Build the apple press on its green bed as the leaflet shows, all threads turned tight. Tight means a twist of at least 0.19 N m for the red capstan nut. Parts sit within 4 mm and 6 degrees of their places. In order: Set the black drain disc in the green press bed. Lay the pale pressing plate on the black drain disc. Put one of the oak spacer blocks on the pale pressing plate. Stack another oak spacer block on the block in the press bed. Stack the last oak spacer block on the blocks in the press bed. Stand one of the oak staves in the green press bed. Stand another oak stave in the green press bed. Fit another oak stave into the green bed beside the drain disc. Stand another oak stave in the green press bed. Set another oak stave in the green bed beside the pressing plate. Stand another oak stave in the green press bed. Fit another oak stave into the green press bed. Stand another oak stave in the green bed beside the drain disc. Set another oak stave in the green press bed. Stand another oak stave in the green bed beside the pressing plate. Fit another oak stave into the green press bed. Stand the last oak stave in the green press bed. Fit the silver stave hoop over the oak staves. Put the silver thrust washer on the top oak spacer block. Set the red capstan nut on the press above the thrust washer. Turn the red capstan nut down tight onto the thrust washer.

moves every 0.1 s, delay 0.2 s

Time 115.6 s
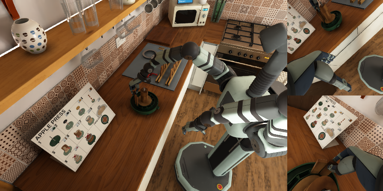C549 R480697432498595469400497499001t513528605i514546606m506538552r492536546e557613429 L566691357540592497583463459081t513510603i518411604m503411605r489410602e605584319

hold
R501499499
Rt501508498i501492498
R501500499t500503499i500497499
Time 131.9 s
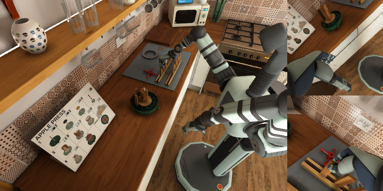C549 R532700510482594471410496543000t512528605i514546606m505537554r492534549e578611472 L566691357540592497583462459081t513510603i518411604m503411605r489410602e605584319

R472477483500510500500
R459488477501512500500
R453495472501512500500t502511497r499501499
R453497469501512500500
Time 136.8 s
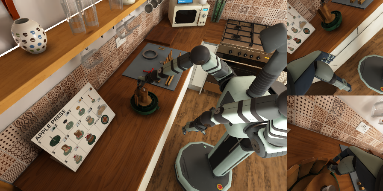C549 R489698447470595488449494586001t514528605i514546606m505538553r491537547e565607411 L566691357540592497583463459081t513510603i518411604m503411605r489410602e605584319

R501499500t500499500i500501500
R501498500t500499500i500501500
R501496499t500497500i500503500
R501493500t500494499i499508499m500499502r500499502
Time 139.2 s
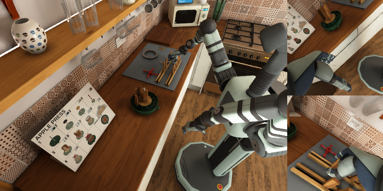C549 R555692511481594471411496545016t512519604i513559606m505536562r492534556e590603473 L566691357540592497583463459081t513510603i518411604m503411605r489410602e605584319

R505507503
hold
hold
R501499499
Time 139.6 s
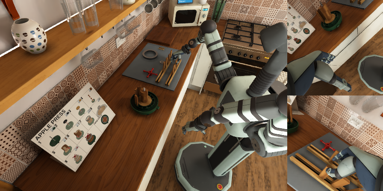C549 R558696515482594471410496542016t512519604i513559606m505536562r492534556e592606477 L565691357540592497583462459081t513510603i518411604m503411605r489410602e605584319

hold
hold
hold
hold
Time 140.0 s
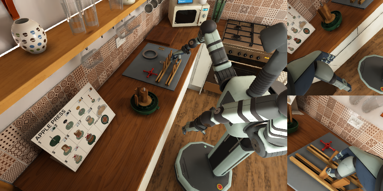C549 R558696515482594471410496543016t512519604i513559606m505536562r492534556e592606477 L566691357540592497583463459081t513510603i518411604m503411605r489410602e605584319

hold
R501508500t500501501i500497500
R501517501t500504501i500494500
R501520502t500505500i500494500
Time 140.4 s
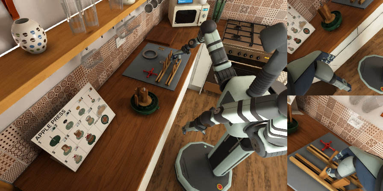C549 R558697515482594471410496543016t512519604i513559606m505536562r492534556e592607478 L566691357540592497583463459081t513510603i518411604m503411605r489410602e605584319

R501516502t500506500i500494500
R501509501t500506500i501493500
R502503499t500505500i501494500
Rt500506500i501493500
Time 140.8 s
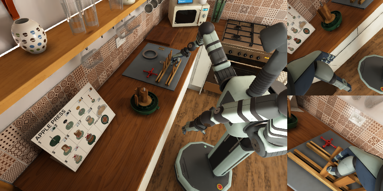C549 R558704516482594471410496543006t513525605i513551606m505536562r492534556e592611482 L566691357540592497583462459081t513510603i518411604m503411605r489410602e605584319

Rt500506499i501493499
Rt500503499i500496499
Rt501506498i501493497m500500499r500500499
Rt501510497i501491496m500500497r500500497
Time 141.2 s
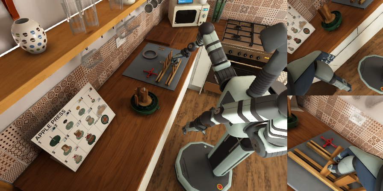C549 R558704516482594471410496543001t512528605i514547606m505536562r492534556e592611482 L566691357540592497583463459081t513510603i518411604m503411605r489410602e605584319

Rt501510497
Rt501511497i502490497m500500497
Rm500500497r500500498
R501498498t501510497r500500498
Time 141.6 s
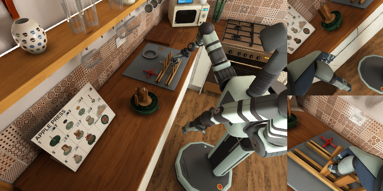C549 R558704516482594471410496543000t513529605i513547606m505536559r492534553e592611482 L566691357540592497583462459081t513510603i518411604m503411605r489410602e605584319

hold
Rm500500497r500500498
hold
Rr500500498
Rm500501498r500500498
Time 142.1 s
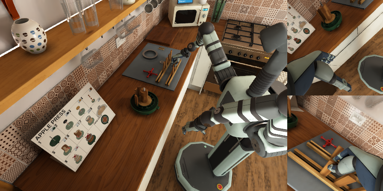C549 R558704516482594471410496543000t513529605i514547606m505536556r492534551e592611481 L566691357540592497583462459081t513510603i518411604m503411605r489410602e605584319

hold
Re509497502
Rm500501499r500501499e515495503
R501496499e517494502
R502484499e516488496
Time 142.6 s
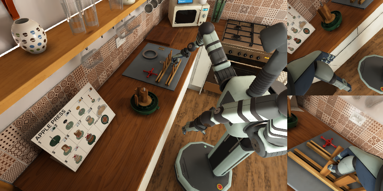C549 R558704516482594471410496543001t513529605i514547606m505537553r492534548e595610482 L565691357540592497583462459081t513510603i518411604m503411605r489410602e605584319

R500472498500501500500
R492469493500507500500r499501499
R481474487500513500500
R467483479501518500500
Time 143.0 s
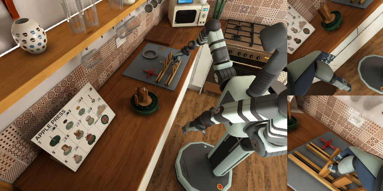C549 R558697516482594471410496544001t513529605i514547606m505538553r492535548e598603477 L566691357540592497583463459081t513510603i518411604m503411605r489410602e605584319

R456492473501520500500
R451497470500520500500
R452497468500520500500
R456497465501520501500
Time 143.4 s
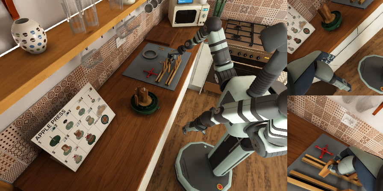C549 R542691507475594477424496565001t512529605i514547606m505538553r491536547e587596460 L566691357540592497583462459081t513510603i518411604m503411605r489410602e605584319

R460497461501521501500
R464496457500521501500
R467495453500521501500
R472496450500521501500t503509497r500501500
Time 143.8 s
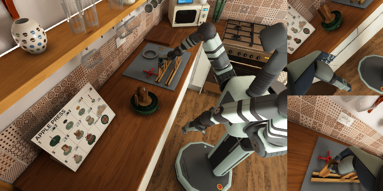C549 R524691493470594485446496584001t512529605i514547606m505538553r491536547e574596434 L566691357540592497583462459081t513510603i518411604m503411605r489410602e605584319

R476497448500521500500e500511440
R480497446500521500500e508505458
R480496446500520501500e509502473
R478498452500518501500e501504487
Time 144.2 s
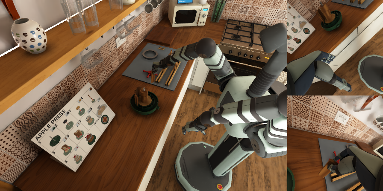C549 R512690472467594494472496596001t514529605i514546606m505538553r491536547e573600409 L565691357540592497583462459081t513510603i518411604m503411605r489410602e605584319

R475499459500515501500e492507499
R476501474500509500500e487508507
R480502487e487508510
R489501497
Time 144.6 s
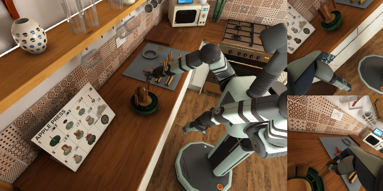C549 R502689453466594502495496600001t514529605i514546606m505538553r491536547e571602407 L566691357540592497583463459081t513510603i518411604m503411605r489410602e605584319

R497500500
hold
hold
hold
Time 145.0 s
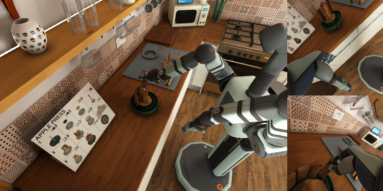C549 R497690452466594503496496600001t514529605i514546606m505538553r491536547e569603408 L566691357540592497583462459081t513510603i518411604m503411605r489410602e606584319

hold
hold
hold
R502499501
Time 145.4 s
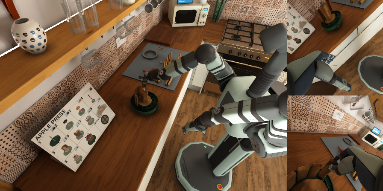C549 R497690451466594503496496600001t514529605i514546606m505538553r491536547e569603408 L566691357540592497583463459081t513510603i518411604m503411605r489410602e605584319

Rt500509497i501490496
hold
hold
R501500499
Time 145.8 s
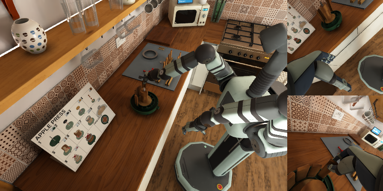C549 R497690452466594503496496600001t513528605i514546606m505538553r491536547e569603409 L566691357540592497583463459081t513510603i518411604m503411605r489410602e606584319

R501502498502500500500e496503500
R501503496503500499500e495505500
R501503495503500499500e495505499
R501504496e495505500
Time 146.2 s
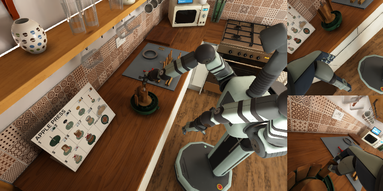C549 R497690451466594504496494600001t513528605i514546606m505538553r491536547e568604409 L566691357540592497583463459081t513510603i518411604m503411605r489410602e605584319

R501504498501500500500e495504503
R502505500e495504506
R502505500e494503507
R502505501e494503505
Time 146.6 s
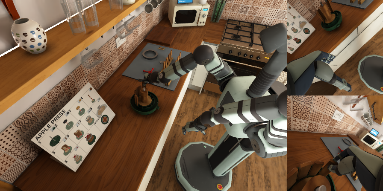C549 R497692450467594507496492600001t513528605i514546606m505538553r491536547e567605410 L566691357540592497583463459081t513510603i518411604m503411605r489410602e606584319

R501504500e495504502
R501505500
R501505500
R501505500
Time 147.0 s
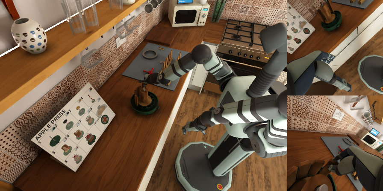C549 R497695450467594506496492600001t513528605i514546606m505538553r491536547e566606411 L566691357540592497583462459081t513510603i518411604m503411605r489410602e605584319

R501505500
R502504500
R502504500
R501504500
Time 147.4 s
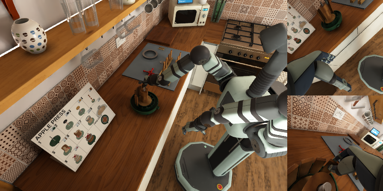C549 R497697450467594506496492600001t513528605i514546606m505538553r491536547e564607411 L566691357540592497583463459081t513510603i518411604m503411605r489410602e605584319

R501502500
hold
hold
Rt501505499i501495499
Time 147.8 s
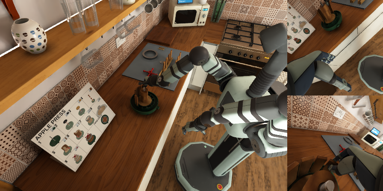C549 R497698450467594506496492600001t513528605i514546606m505538553r491536547e564608411 L566691357540592497583463459081t513510603i518411604m503411605r489410602e605584319

R501500500t500501500i500499500
Rt500499500i500501500
R501499500t500499500
R501498500t500499500
R501497500t500499500i500501500
R501496500t500495499i499505499
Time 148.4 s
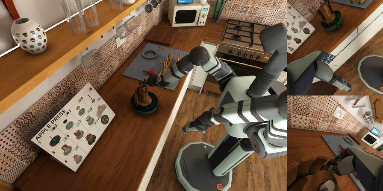C549 R497698450467594506496492600004t513526605i514548606m505538553r491536547e564608411 L566691357540592497583463459081t513510603i518411604m503411605r489410602e605584319

R502494500t500492499i499510499m500501503r500499504
R502483500500498500500t500492500i499511500m500499506
R502471504500494500500t500496500m500498507r500499504
R505468521500489500500i500503500m500499504r500499504
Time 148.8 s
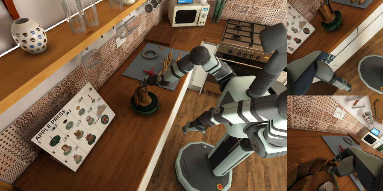C549 R497697450467594506496492600012t513521604i513554605m505539554r491536549e566606411 L566691357540592497583463459081t513510603i518411604m503411605r489410602e605584319

R508472540499485500500t500501500m500500502r500499504
R510477551499483499500m500500502r501499504
R510479554499482499500m500500503
R511481554499482500500m500500502
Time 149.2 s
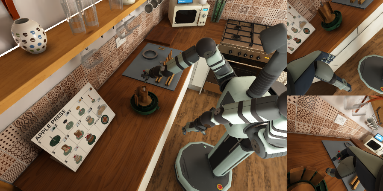C549 R499684461467594501479492597016t513519604i513559605m505537560r491534554e574596423 L566691357540592498583463459081t513510603i518411604m503411605r489410602e605584319

R514483554499482500500
R518488552499481500500
R522493551499480500500
R527501549499480500500e520505542
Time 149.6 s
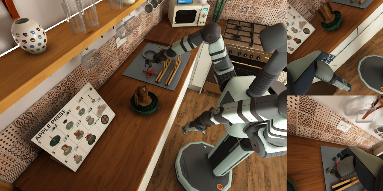C549 R505677486469594490452494587016t513519604i513559605m505537562r492534555e585591445 L566691357540592497583463459081t513510603i518411604m503411605r489410602e605584319

R531507546499480500500e510508531
R535513541500480500500e502512528
R537517537500481500500e498517530
R539521535499481499500e494523532
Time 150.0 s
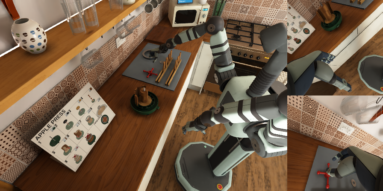C549 R516678503472594481432495573016t513519604i513559605m505537562r492534555e591594460 L566691357540592497583463459081t513510603i518411604m503411605r489410602e605584319

R538522534499482500500e492528535
R536522531499483500500e494531536
R532521527499485500500e498532534
R522519517500490500500e497528525
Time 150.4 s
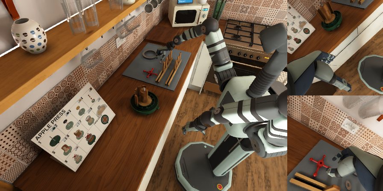C549 R531688518478594474416495553016t513519604i513559605m505537562r492534555e589605474 L566691357540592497583463459081t513510603i518411604m503411605r489410602e605584319

R512516507500495500500e497519515
R504509500e498510507
hold
hold
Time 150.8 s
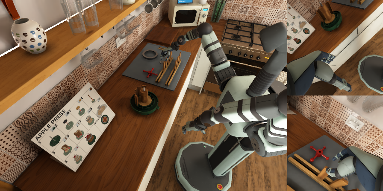C549 R539696525482594471409496542016t513519604i513559605m505537562r492534555e588613481 L566691357540592497583463459081t513510603i518411604m503411605r489410602e605584319

R502499499
hold
hold
hold
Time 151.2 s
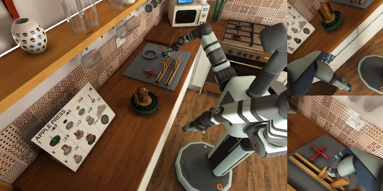C549 R539696524482594471410496542016t513519604i513559605m505537562r492534555e588613481 L566691357540592497583463459081t513510603i518411604m503411605r489410602e605584319

hold
R500498498
hold
R501499498
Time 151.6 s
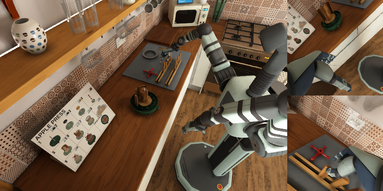C549 R539696524482594471410496543016t513519604i513559605m505537562r492534555e588613481 L566691357540592497583463459081t513510603i518411604m503411605r489410602e605584319

hold
hold
hold
R502507499t500503500i500497500
R502516499t500505500i500496500
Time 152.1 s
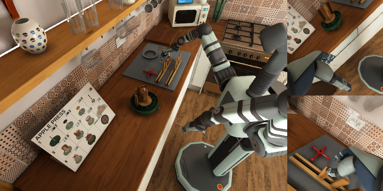C549 R539696524482594471410496543016t513519604i513559605m505537562r492534555e588613481 L566691357540592497583463459081t513510603i518411604m503411605r489410602e605584319

R502519499i500496500
R501516499t500504500i500495500
R502509499t500504500i500495500
Ri500495500
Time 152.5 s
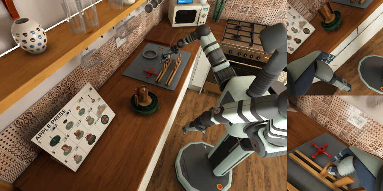C549 R539703524482594471410496543009t513524604i513555605m506537562r492534555e587616483 L566691357540592497583462459081t513510603i518411604m503411605r489410602e605584319

Rt500504500i501495500
Rt500504500i501495500
R501499499t500504500i501495500
Rt500501500i500498500
